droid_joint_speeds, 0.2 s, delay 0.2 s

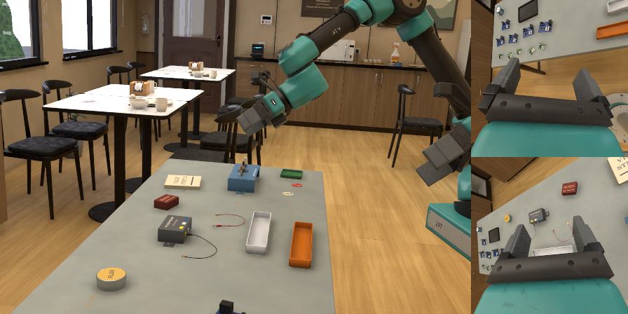R joints -9 31 96 87 -20 110, 719 -182 237, 81 -2 -59, -29 -88 -37, 75. L joints -2 0 130 60 -14 65, 487 305 271, 82 -1 -57, -37 -77 -52, 94. Camera 972 1108 499, -17 -95 -25, -99 16 5

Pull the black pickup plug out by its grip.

[-0.18, 0.47, -0.36, -0.12, -0.34, -0.07, 0.28, 0.00, 0.00, 0.00, 0.00, 0.00, 0.00, 0.00]
